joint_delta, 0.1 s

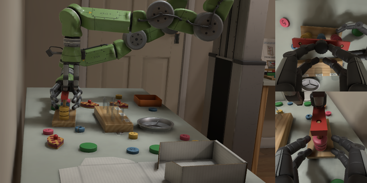R joints 5 14 37 24 88 -93 17, 595 -32 49, 15 84 -52, 98 -18 0, 48, tips 18 -32 146, 18 32 147, -18 32 147, -18 -32 146. L joints -18 19 69 3 36 -111 136, 586 38 131, 0 0 -100, -13 -99 0, 25, tips 19 21 146, 18 -20 146, -18 -11 143, -18 12 143. Torso joints 704. Base. Camera 778 1387 418, -31 -93 -21, -95 30 7

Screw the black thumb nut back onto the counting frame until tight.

R498506493489495506489499t500500500i500500500m500501501r500506500 L506499477539512477341484t500486494i500524490m500513494r500487494 T498 B500500500
